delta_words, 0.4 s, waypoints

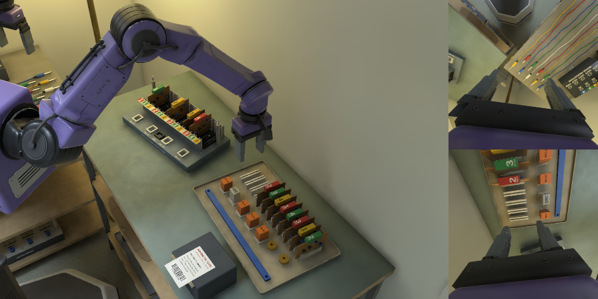R 72 881 911, 0 100 0, -85 0 -52, 55. L -628 752 1237, 0 100 0, -92 0 40, 94. Base. Camera 1018, 0 69 72, 100 0 0

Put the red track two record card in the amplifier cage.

R right 59 down 21 near 73 cw 3 L right 0 B500500500
